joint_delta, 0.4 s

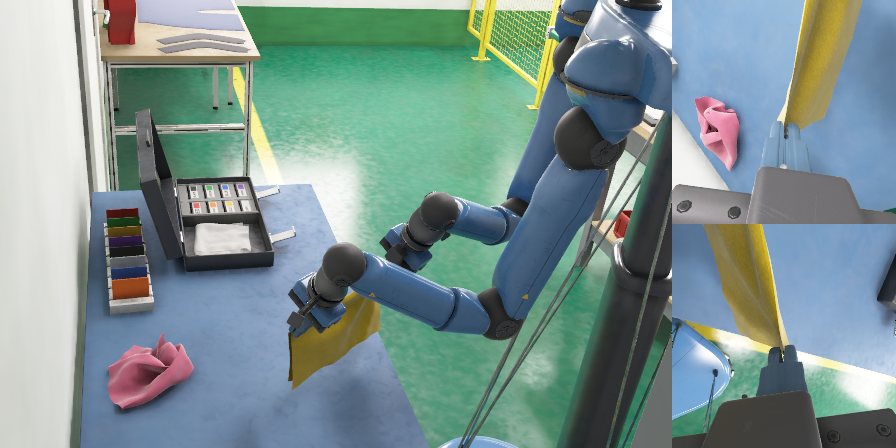R joints -56 10 107 -28 -108 -18, 400 79 174, 43 -17 -89, 78 -42 46, 2. L joints 23 9 109 23 -101 -133, 521 310 174, 38 -26 -89, -79 42 -46, 2. Torso joints 745. Base. Camera 247 1485 1102, 16 -85 -50, -97 -23 8

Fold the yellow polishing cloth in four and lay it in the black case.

R499496507499498500502 L499497508499497502502 B546528401
